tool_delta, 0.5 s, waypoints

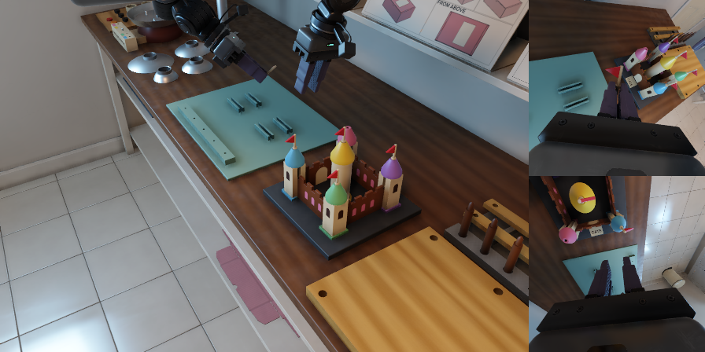R 71 472 912, -26 96 7, -83 -18 -53, 24. L -30 529 1083, 73 65 -22, -8 -24 -97, 9. Base. Camera 748, -2 61 79, 100 4 0

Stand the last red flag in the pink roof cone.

R414476487486493591500 L530547490496532534498 B500500500
